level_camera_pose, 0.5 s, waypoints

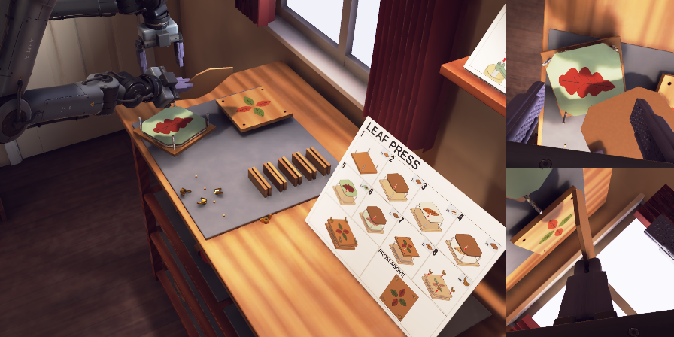R -174 837 1318, 58 39 72, -47 -56 68, 3. L -245 820 1390, 0 100 0, 88 1 47, 94. Base. Camera 1024, 0 65 76, 100 -1 0
R457709579558539572453444568003 L439705597500600500588501547094 B500500500

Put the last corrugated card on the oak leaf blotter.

R435723574563517576497403525000 L439705597500600500588500547094
